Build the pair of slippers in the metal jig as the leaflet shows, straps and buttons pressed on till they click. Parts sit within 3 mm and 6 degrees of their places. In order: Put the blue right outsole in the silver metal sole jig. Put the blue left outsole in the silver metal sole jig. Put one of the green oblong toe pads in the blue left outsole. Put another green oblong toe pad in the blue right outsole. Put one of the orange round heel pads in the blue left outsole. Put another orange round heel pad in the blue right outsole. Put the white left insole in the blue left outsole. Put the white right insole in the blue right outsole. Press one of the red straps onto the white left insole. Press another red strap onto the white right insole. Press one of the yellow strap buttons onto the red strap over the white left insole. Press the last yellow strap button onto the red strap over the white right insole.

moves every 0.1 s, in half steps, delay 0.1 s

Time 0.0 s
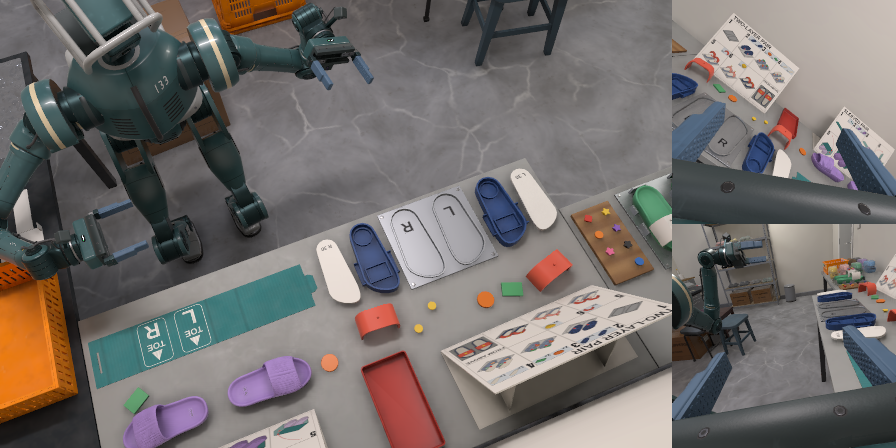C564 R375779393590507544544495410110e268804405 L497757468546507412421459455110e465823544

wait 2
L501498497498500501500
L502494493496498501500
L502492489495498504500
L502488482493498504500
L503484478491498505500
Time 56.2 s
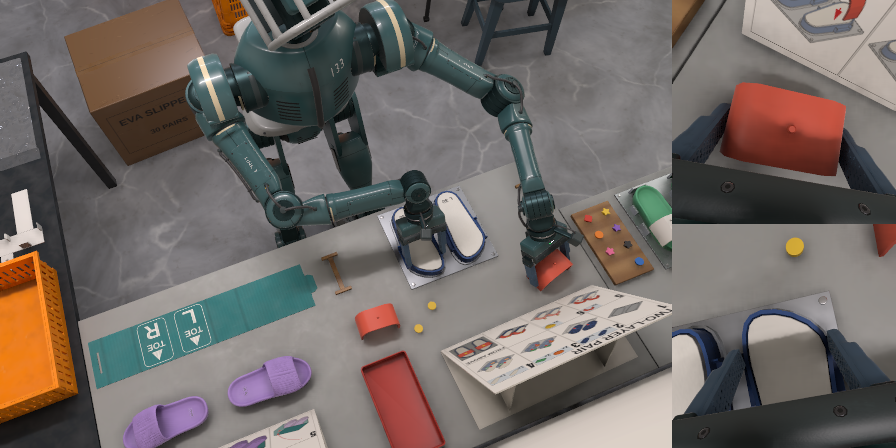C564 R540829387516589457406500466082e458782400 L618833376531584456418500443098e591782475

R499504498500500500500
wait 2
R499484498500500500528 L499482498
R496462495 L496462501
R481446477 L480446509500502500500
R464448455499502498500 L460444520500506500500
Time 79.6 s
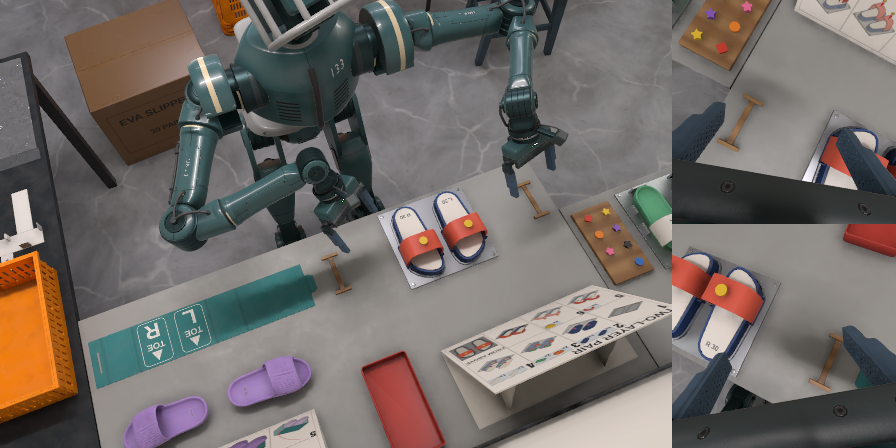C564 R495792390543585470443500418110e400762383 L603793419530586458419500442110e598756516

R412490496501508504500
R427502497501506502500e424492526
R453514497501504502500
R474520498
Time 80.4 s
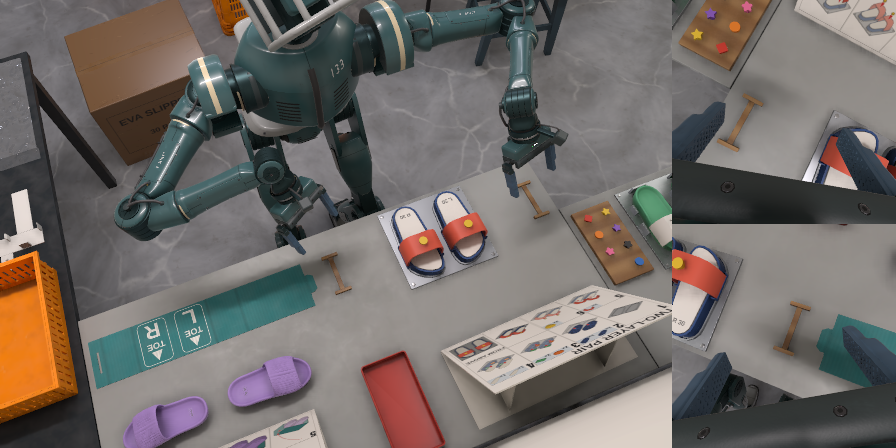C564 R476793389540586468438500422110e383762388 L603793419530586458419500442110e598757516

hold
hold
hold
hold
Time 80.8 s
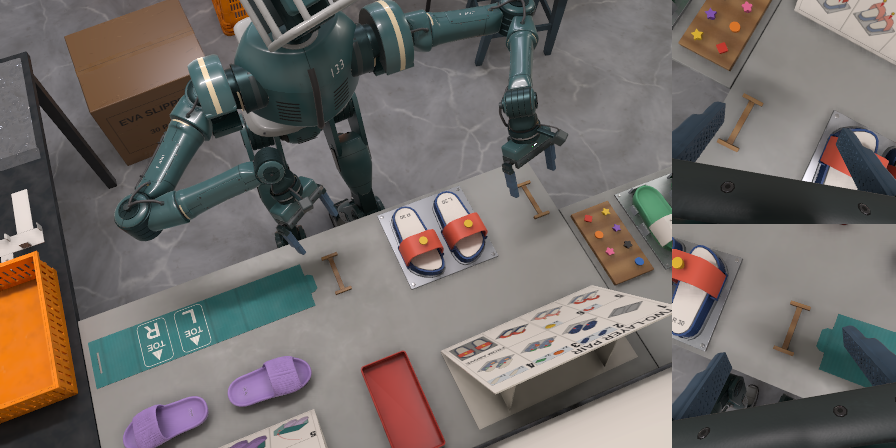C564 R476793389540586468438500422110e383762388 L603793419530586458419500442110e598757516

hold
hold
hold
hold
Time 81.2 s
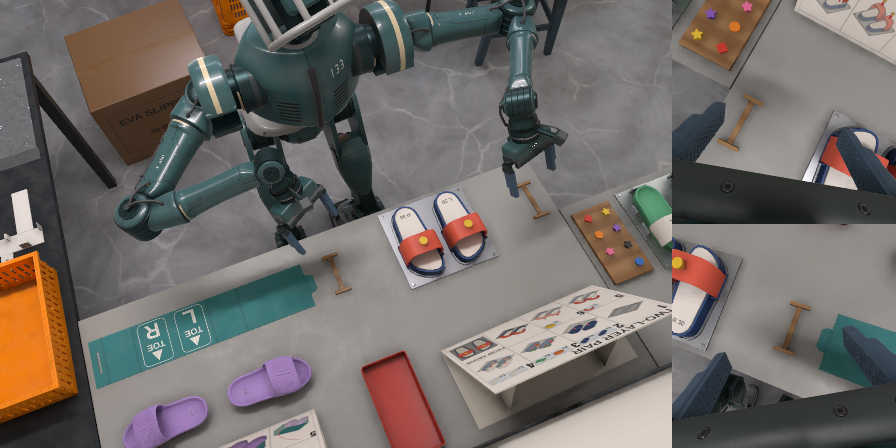C564 R476793389540586468438500422110e383762388 L603793419530586458419500442110e598757516

done
